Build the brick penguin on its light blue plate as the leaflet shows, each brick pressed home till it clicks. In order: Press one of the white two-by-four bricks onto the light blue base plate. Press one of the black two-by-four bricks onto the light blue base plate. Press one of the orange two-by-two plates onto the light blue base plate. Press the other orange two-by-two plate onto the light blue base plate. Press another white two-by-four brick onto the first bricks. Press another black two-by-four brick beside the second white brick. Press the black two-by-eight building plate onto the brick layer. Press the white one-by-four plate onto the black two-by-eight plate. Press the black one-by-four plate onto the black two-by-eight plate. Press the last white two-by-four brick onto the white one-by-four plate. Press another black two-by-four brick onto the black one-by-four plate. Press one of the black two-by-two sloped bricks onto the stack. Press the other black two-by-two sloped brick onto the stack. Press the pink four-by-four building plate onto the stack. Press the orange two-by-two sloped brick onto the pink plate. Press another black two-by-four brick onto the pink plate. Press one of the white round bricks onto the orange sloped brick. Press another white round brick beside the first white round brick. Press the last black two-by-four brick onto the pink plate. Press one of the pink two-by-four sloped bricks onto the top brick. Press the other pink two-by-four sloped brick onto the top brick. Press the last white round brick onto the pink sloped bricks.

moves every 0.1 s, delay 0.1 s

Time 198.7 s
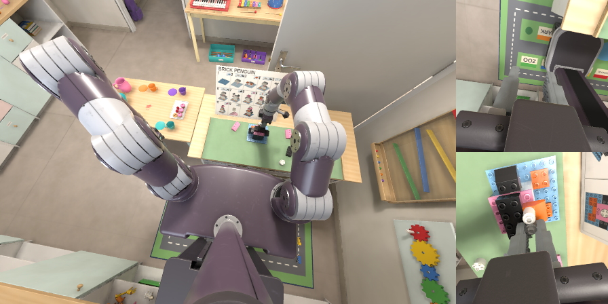C569 R553692367500600500518500598014e553579326 L416671320500600500599500484036e429548306

hold
hold
R501506498
R501503498500500500500
R501503499
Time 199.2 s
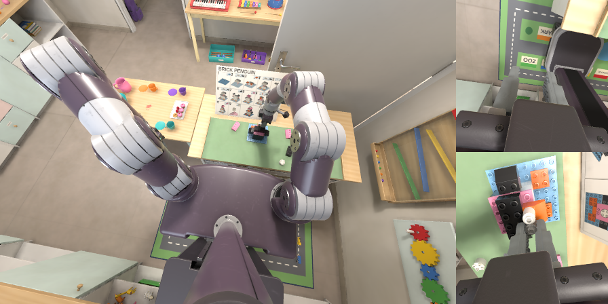C569 R553692367500600500518500598014e553579326 L416671320500600500599500484036e429548306

hold
hold
R501501499
hold
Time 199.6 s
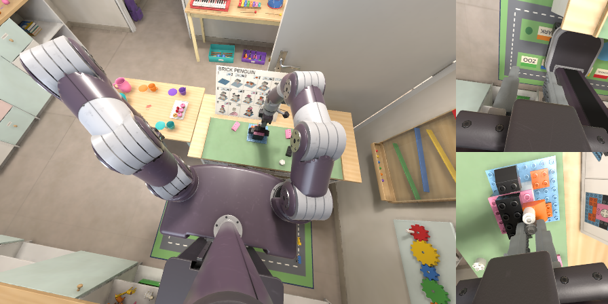C569 R553692367500600500518500598014e553579326 L416671320500600500599500484036e429548306

hold
hold
hold
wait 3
R501501499500500500511
